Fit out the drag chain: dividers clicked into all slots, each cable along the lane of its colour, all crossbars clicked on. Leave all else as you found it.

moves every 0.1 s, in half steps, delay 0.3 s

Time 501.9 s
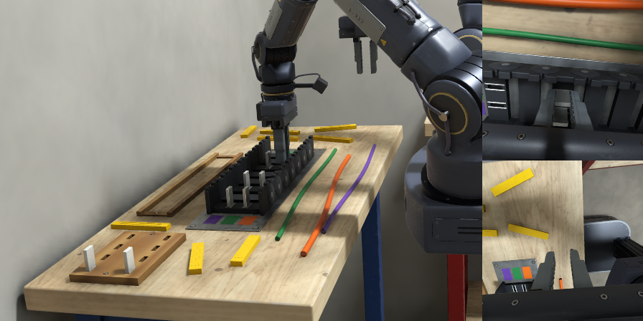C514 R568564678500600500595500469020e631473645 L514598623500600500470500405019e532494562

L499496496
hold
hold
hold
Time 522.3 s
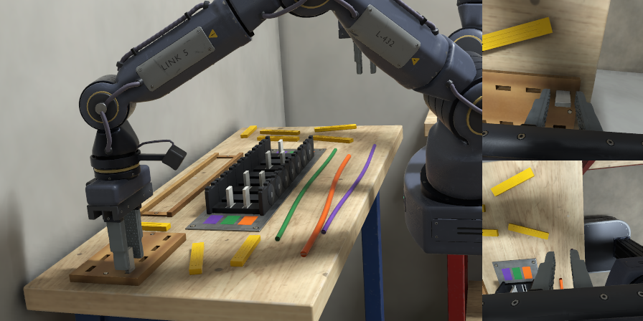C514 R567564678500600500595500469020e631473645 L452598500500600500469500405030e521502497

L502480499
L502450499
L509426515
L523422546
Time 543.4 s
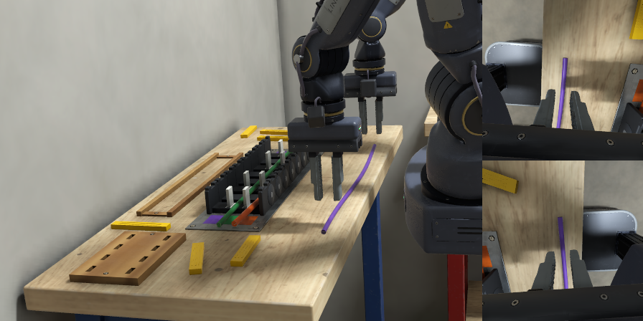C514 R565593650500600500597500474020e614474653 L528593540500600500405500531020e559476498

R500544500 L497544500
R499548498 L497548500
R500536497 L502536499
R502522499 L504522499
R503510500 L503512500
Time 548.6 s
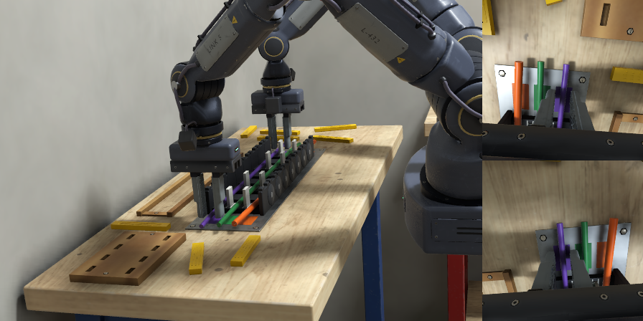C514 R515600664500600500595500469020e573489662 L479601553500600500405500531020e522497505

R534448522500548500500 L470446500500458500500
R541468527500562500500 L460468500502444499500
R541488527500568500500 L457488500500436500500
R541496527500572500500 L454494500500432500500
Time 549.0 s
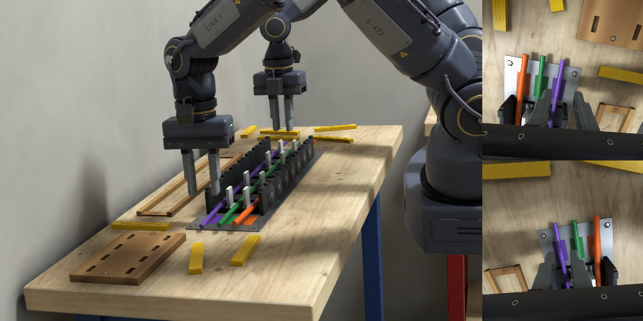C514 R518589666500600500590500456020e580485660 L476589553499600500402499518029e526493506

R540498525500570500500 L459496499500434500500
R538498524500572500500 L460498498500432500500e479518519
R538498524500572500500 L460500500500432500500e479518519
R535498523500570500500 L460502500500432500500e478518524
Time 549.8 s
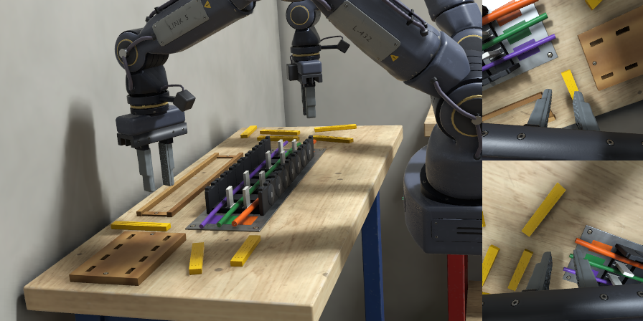C514 R534586677500600500506500400029e592478657 L457587553501600500431500427029e519497514

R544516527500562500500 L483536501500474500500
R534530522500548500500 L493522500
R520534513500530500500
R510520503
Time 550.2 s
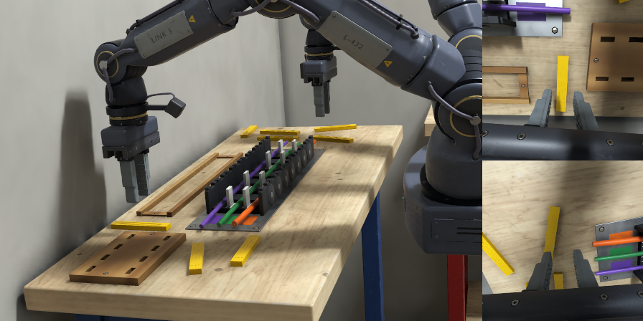C514 R543587683499600500454500411029e596477656 L448592553501600500465500406029e514503520

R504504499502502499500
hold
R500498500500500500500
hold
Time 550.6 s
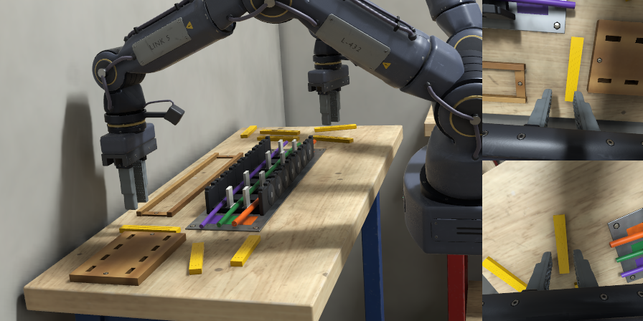C514 R546593685500600500438500421029e594478657 L448593553500600500467500406029e513505520

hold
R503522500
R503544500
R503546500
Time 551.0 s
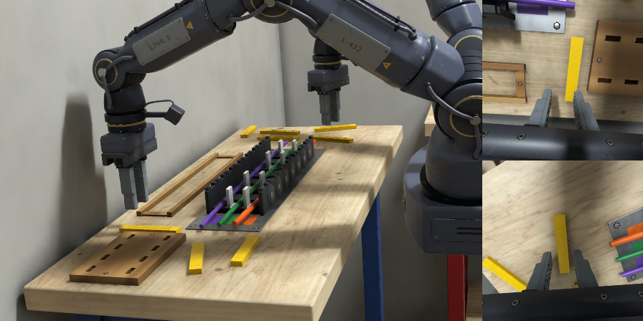C514 R546593685500600500438500422029e594478657 L448593553500600500467500406029e513505520

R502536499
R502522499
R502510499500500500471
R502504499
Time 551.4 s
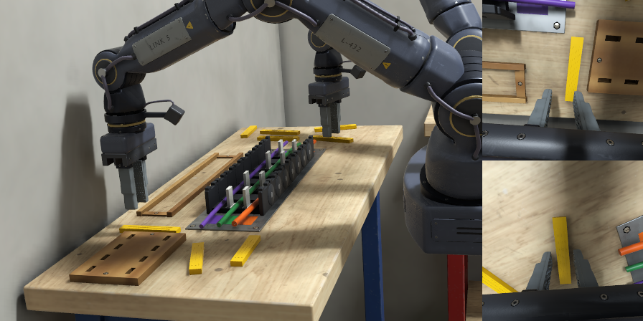C514 R546601686500600500438500422029e589481659 L448593553500600500467500406029e513505520

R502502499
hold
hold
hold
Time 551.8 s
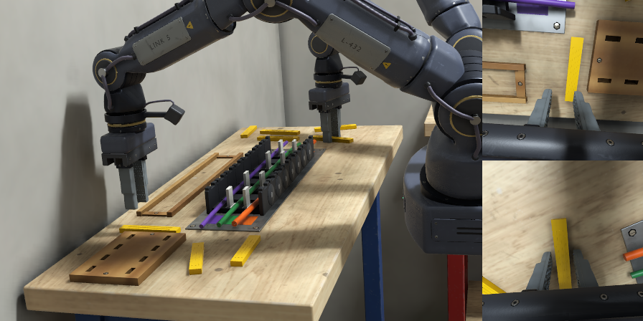C514 R546604686500600500438500422024e586482661 L448593553500600500467500406029e513505520

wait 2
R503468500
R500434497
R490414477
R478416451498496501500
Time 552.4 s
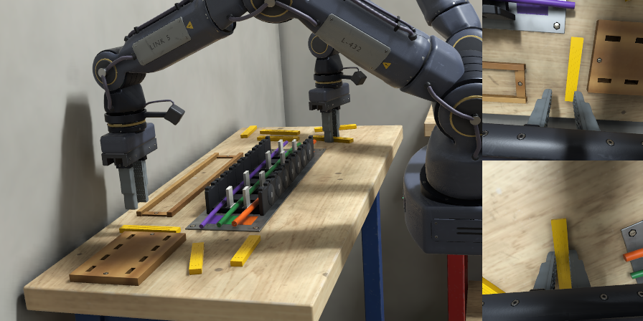C514 R546603686500600500438500422017e586482661 L448593553500600500467500406029e513505520

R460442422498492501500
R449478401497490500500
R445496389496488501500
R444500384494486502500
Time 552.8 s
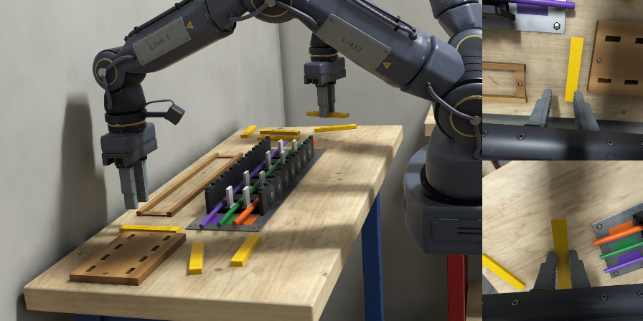C514 R543586679499600500440499420017e597476655 L448593553500600500467500406029e513505520

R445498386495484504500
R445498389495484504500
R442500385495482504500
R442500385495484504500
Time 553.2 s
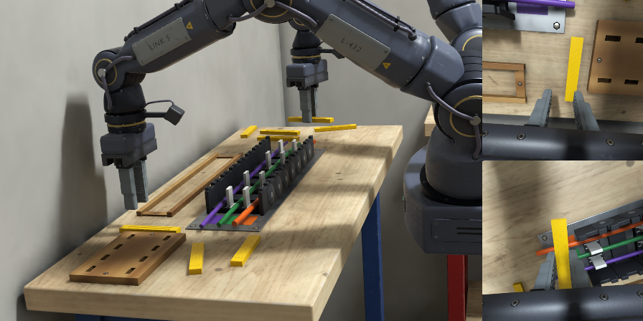C514 R530585655499600497448497415017e592476650 L448593553500600500467500406029e513505520

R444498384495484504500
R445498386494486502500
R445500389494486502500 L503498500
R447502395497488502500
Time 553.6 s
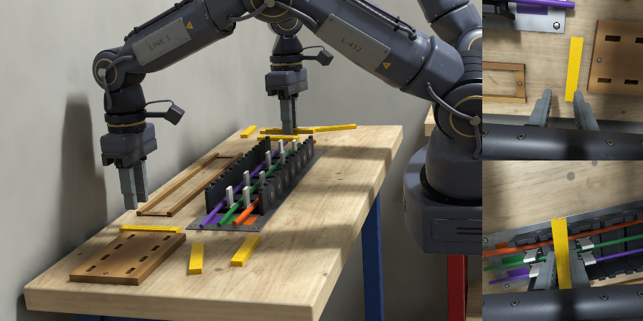C514 R518585630498600494459494409017e581477644 L448593553500600500467500406029e513505520

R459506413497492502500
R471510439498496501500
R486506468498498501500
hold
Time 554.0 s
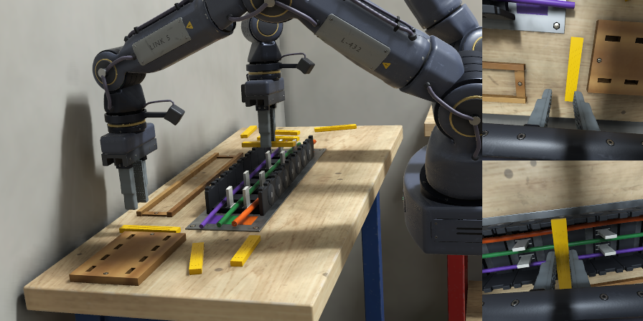C514 R505586605497600491468491406017e569481634 L448593553500600500467500406029e513505520

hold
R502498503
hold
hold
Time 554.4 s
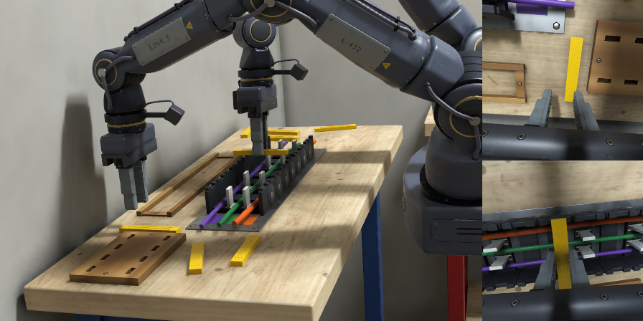C514 R502587599497599490469490405017e564484629 L448593553500600500467500406029e513505520

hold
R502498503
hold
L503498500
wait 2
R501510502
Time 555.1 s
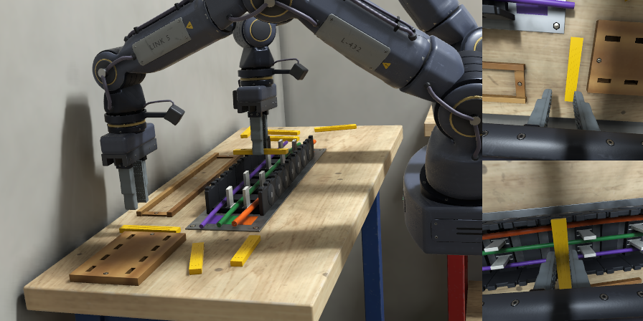C514 R502587600497599490469490405017e564484629 L448593553500600500467500406029e513505520

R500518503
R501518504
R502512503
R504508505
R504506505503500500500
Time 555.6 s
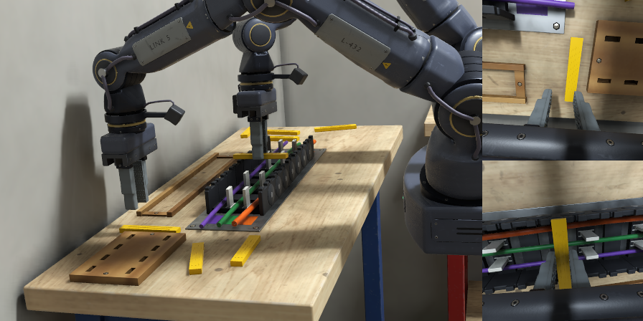C514 R502589600497599490469490405017e563484629 L448593553500600500467500406029e513505520

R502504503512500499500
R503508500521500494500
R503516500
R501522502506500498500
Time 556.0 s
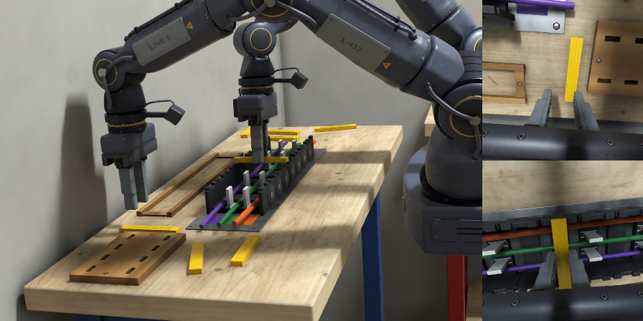C514 R502591601497600492469491405017e562485629 L448593553500600500467500406029e513505520

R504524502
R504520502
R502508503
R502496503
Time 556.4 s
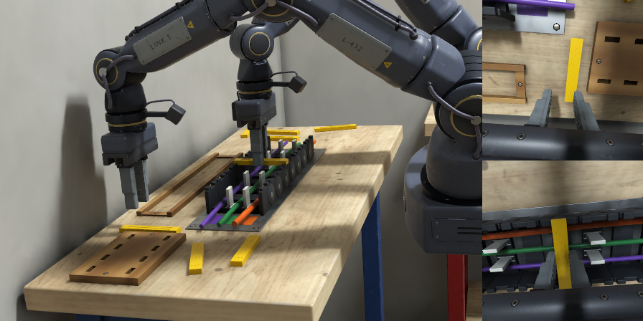C514 R502592601500600500469500405017e560486623 L448593553500600500467500406029e513505520

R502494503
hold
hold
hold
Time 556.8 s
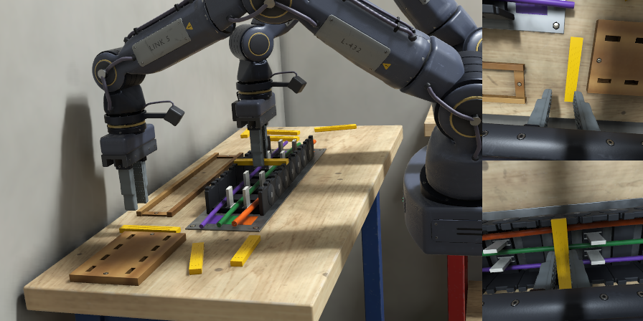C514 R502592601500600500469500405017e561486623 L448594553500600500467500406029e513505520

L513498490
L524498482
L526498478
L524498479500498500500
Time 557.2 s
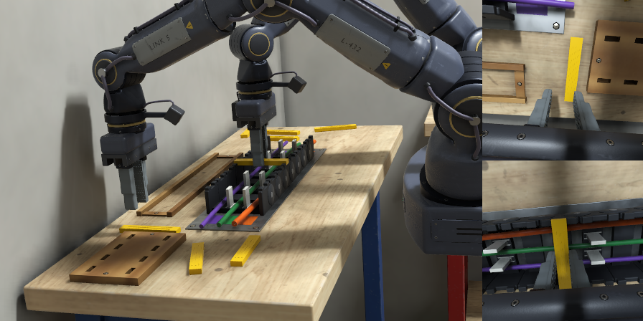C514 R502592601500600500469500405017e561486623 L448593553500600500467500406029e513505520

L516498488
hold
hold
hold
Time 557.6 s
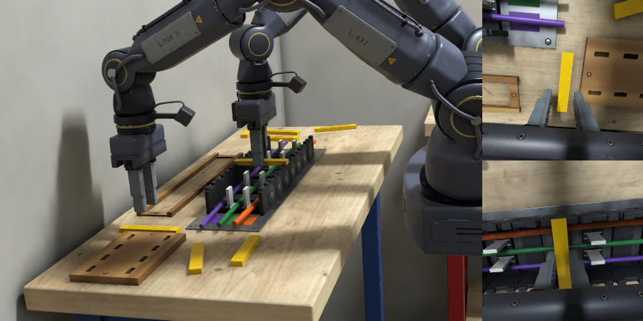C514 R502592601500600500469500405017e561486623 L453593548500600500468500405029e516501516

hold
hold
L504498502
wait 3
R501494502500500500512 L502520503
L502542503
L502546503
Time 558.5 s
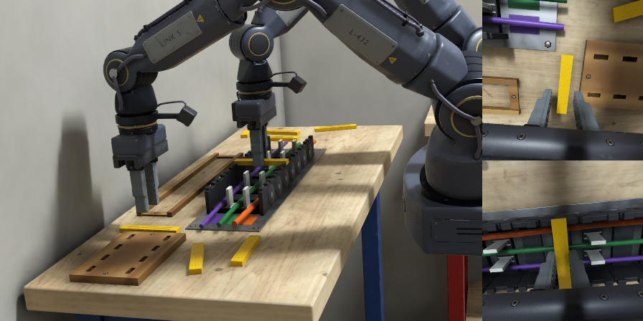C514 R502592601500600500469500405017e561486623 L453593548500600500468500405029e517500516

L501534502
L503522500
L503512500498500501471
L503504500
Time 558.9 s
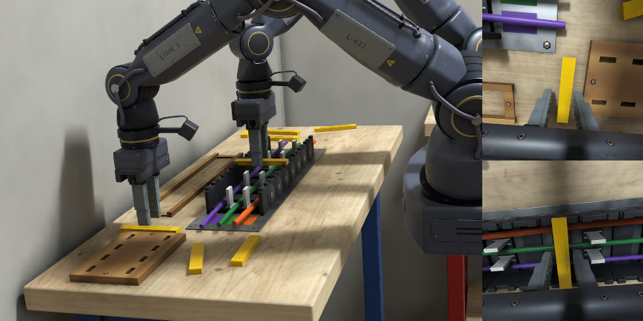C514 R502592601500600500469500405029e561486624 L453600549500600500468500405029e514503517

L503502500
R503498500
hold
hold
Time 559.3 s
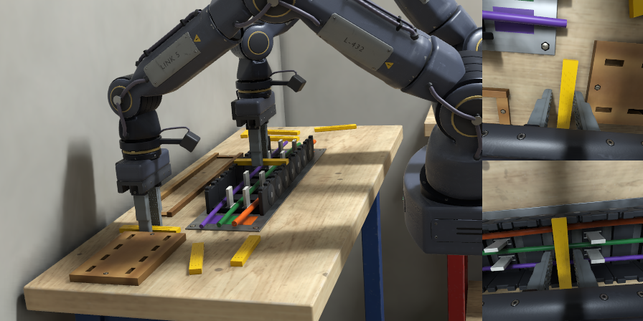C514 R502592601500600500469500405029e561486623 L453604549500600500468500405029e513505518

L502500499
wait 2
R505478514 L502472499
R507462532 L503442500
R511464570500502500500 L514414512
